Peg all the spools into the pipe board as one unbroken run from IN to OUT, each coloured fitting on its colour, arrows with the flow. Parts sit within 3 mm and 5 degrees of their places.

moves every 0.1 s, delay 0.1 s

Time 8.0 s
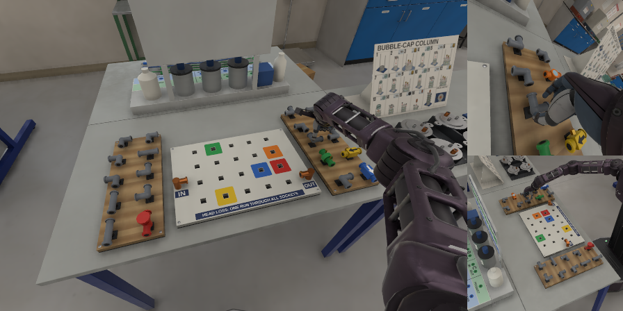C547 R575627396500600500551500586024t513514605i513565605m505537562r492534555l482532550e578570310 E485547

hold
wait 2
R500506498t500506500i500495500
R500513498
R500514498i500495500
R499510499t500504500i500495500
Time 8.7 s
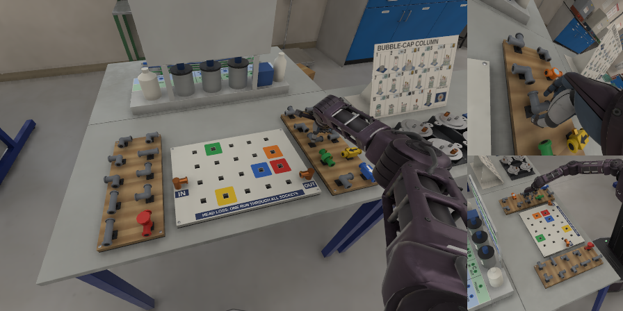C547 R576630396500600500551500586024t513514604i512565605m505537562r492534556l482533550e577572310 E485547

R499505499t500504500i500495500
Ri500495500
Rt500504500i500495500
Rt500504500i500496500
Rt500504500i500495500
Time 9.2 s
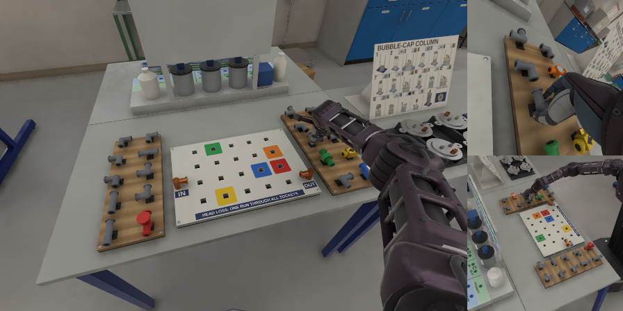C547 R576632396500600500551500586016t513519604i513559605m505537562r492534556l482533550e576572310 E485547

Rt500504500i500495500
Rt499502500i500495500
Rt500503499i501498499
R499495499i501498499m500500498r500500498l500500499
R499490498l500500498
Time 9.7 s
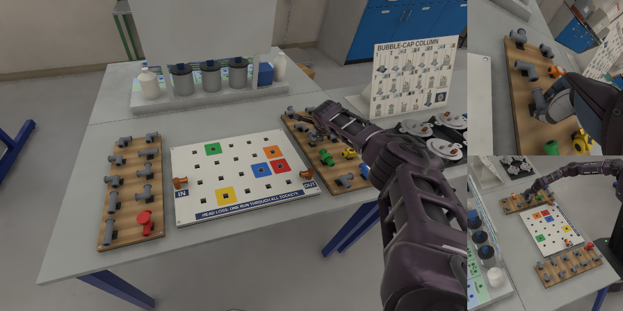C547 R576632396500600500551500586013t513521605i513556605m505537562r492534556l482533550e577572310 E485547

R499483498m500500498r500500498
R499477498m500500498r500500498
R498470496
R493466491
R484470477
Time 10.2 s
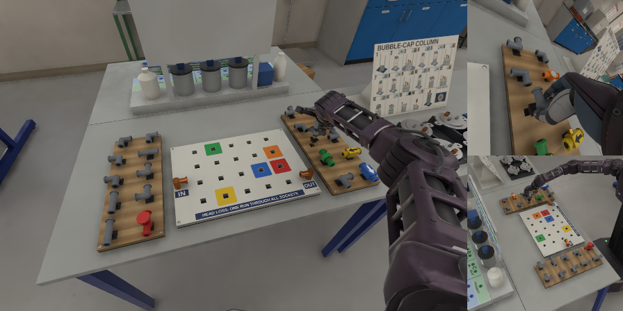C547 R575623395500600500551500586013t513521604i513556605m505537559r492534553l482533548e580569309 E485547

R475479464
R469489455e524494481
R467496453e519494484
R465500453e514490489
R465501453e510484494
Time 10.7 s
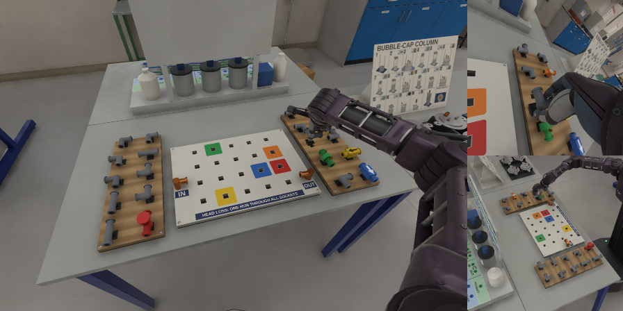C547 R562614376500600501551499586013t513521604i513556605m505537559r492534553l482533548e592564301 E485547

R465503453e504477500
R468507455e499470505
R475517464e493477509
R484526476e490489510
R492526488e493497507
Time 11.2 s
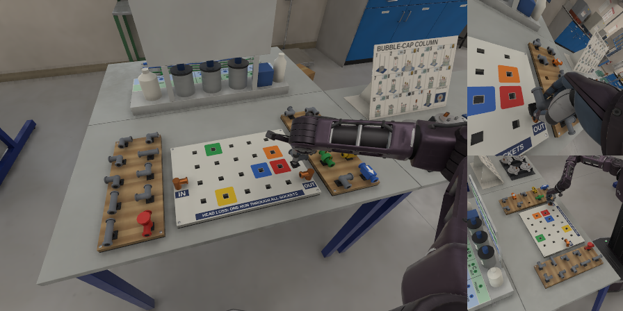C547 R547619356500600501551499586013t513521604i513556605m505537559r492534553l482533548e591554304 E485547

R496519495e494497506
R499510498t502502500i500498500l501500499e497498503
hold
R499499499499500500500
hold
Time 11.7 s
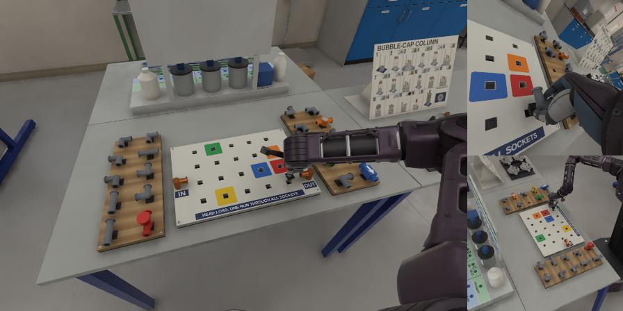C547 R546626354500600500551500586013t514521604i513556605m505537559r492534553l482533547e589553305 E485547

Rt500503499i500497499
hold
hold
R499500498501499499500
R499502496503499497500
R499503496503499496500
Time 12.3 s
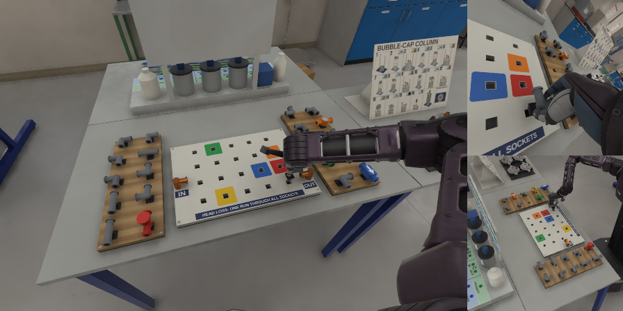C547 R546626354501600500550500587012t514521604i513556605m505537559r492534552l482533547e589553305 E485547

R499504497t499503500
R499505499
R500506499
R500505500
R500505499
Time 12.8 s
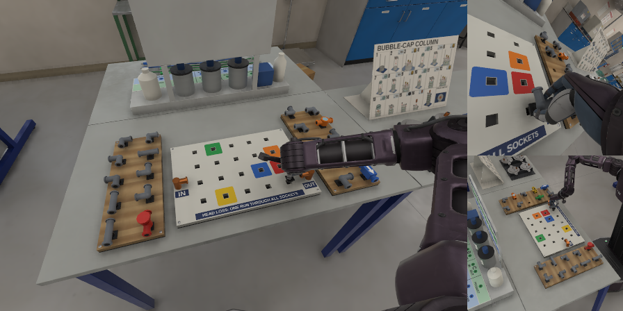C547 R546628353504600502549496587013t513521604i513556605m505537559r492534552l482533547e588554306 E485547

R499504499
R499503499
R499502500
R499502499
R500503499
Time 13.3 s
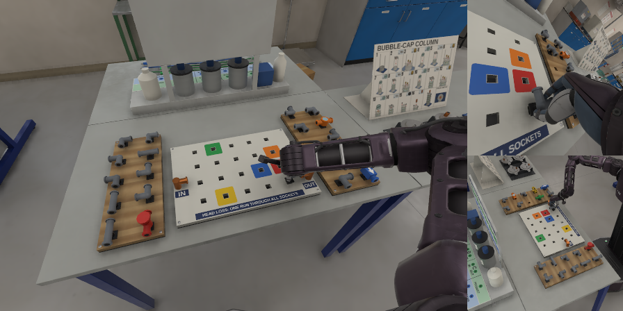C547 R546630353504600502549496587012t513521604i513556605m505537559r492534552l482533547e587555306 E485547

R500504499
R500505499
R499503499
hold
hold
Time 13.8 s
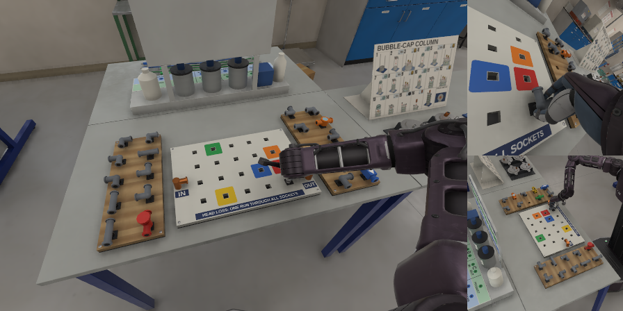C547 R546633353503600502549496587012t513521604i513556605m505537559r492534552l482533547e587557307 E485547

hold
R499500500t500501500i500498500
R499501500t499500500i500499500
Rt500498500i500502500
R500499499t500496500i500505500
R500495499t500489500i500512500m500500501r500500501l500500501
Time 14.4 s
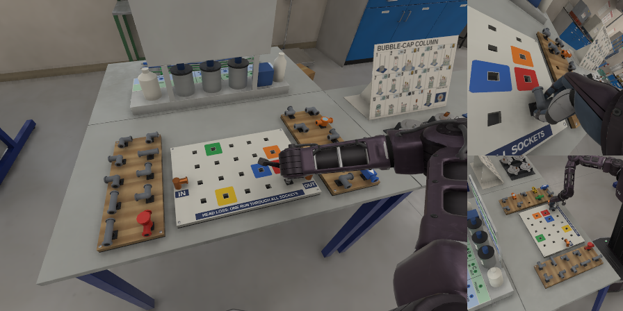C547 R546633353503600502549496587014t513520605i513557605m505537559r492534552l482533547e587557307 E485547

R499490499i500512500m500500502r500500502
R499484499i500508500m500500503
R501478499r500500502l500500501e506487496
R507473502500504500500l500500502
R516473505500509500500
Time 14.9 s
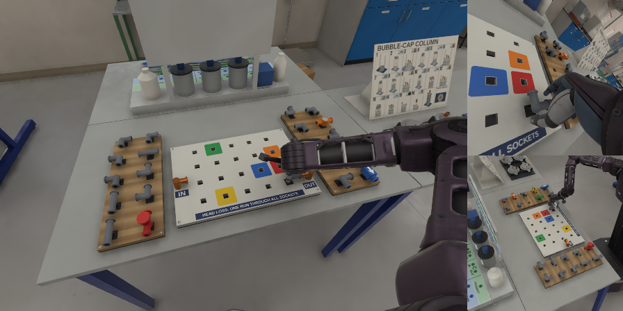C547 R546627353503600502549496587030t513510605i513569605m505537562r492534554l482533548e589554306 E485547

R530481509500513501500
R543490512500514501500e515494484
R550496512500515500500
R552498510500515500500
R552499506500515500500
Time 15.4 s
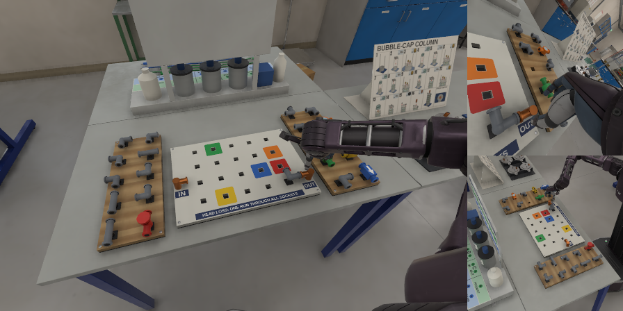C547 R566619358503600501569497573031t513509605i513569605m505537562r492534555l482533550e596550298 E485547

R553500504500516500500
R554500502500516500500
R553499499500515501500
R553499496500515501500
R550502494500515500500e508501489
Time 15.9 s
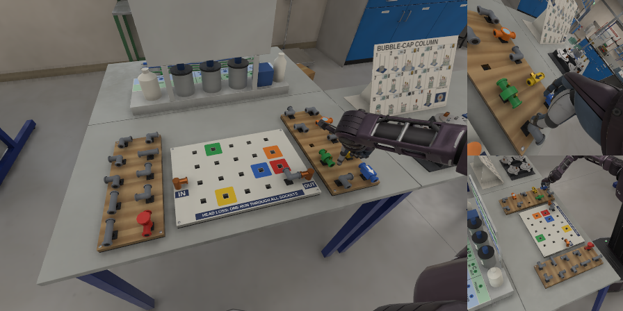C547 R590619360501600500584499554031t513509605i513569605m505537562r492534555l482533550e602552291 E485547

R542509494501515500500e503501497
R530516495501515500500
R516518497500513500500
R506515498500510500500
R501508499500506500500
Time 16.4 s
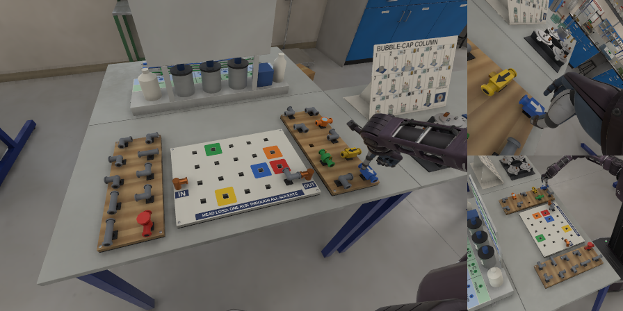C547 R609625358500600500595500530031t513509605i513569605m505537562r492534555l482533550e602553290 E485547

hold
hold
hold
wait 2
R499506499t500505500i500495500
R500513499
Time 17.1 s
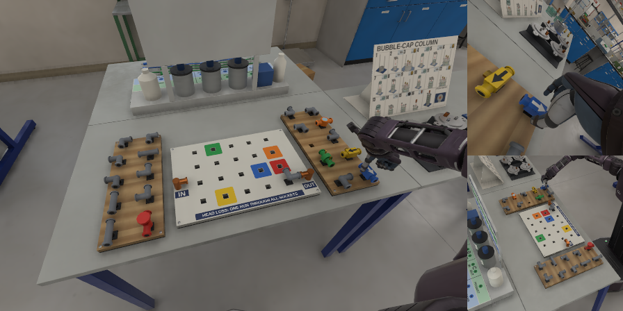C547 R610627358500600500597500525031t513509605i513569605m505537562r492534555l482533550e602554292 E485547

R500514499t500505500i500495500
R500509499t500504500i500495500
R499504499t500504500i500495500
Rt500504500i500495500
Rt500504500i500495500
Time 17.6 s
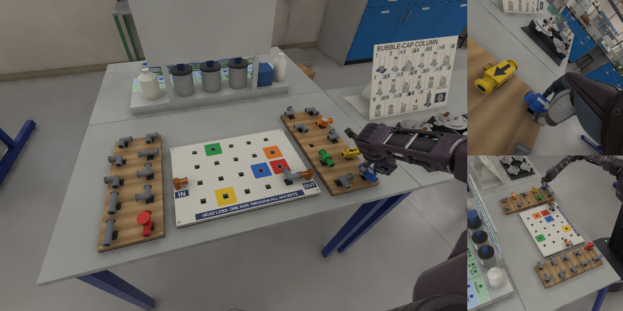C547 R610633358500600500597500525021t513516605i513561605m505537562r492534555l482533550e600555293 E485547

Rt500504500i500495500
Rt500505500i500495500
Rt499505500i500495500
Rt499503500i500495500
Rt500503499i500496499
